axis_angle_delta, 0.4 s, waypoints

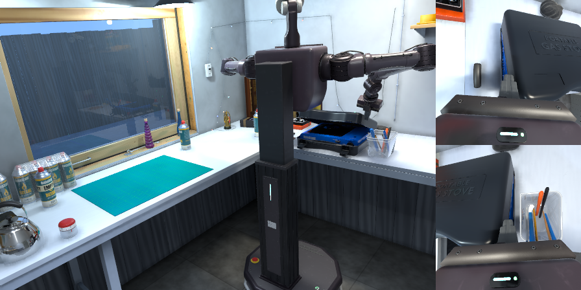R 464 -210 204, 41 22 -89, 6 -98 -21, 0. L 474 186 202, 43 -26 -86, -13 -96 23, 0. Base. Camera -1325 -769 678, 70 65 -31, 66 -75 -9

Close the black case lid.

right position: -2.7 1.0 -6.0; rotation: -0.44 0.88 -0.15 13.0; gripper: 0.0
left position: -2.7 -0.5 -6.3; rotation: 0.24 0.97 0.00 9.7
base: 0.0 0.0 0.0
